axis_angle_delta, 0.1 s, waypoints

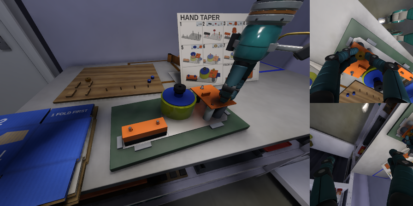R 344 -250 275, 32 -12 -94, 35 94 0, 126, tips 0 -75 146, 12 74 147, -12 74 147. L 464 -22 97, -6 0 -100, -97 25 6, 13, tips 0 15 145, 12 -14 146, -12 -16 146. Base. Head 28 40. Camera 183 40 254, 68 36 -64, 47 -88 0

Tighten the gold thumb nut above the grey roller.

right position: -0.1 0.0 0.0; rotation: 0.24 0.43 0.87 0.4
left position: 0.1 -0.1 0.0; rotation: 0.00 0.01 -1.00 4.8; gripper: 0.0; thumb: 0.0 -3.2 -1.9; index: 0.0 2.4 -1.2; middle: 0.0 2.4 -1.1
base: -0.1 0.0 0.0
head: 0.0 -0.1
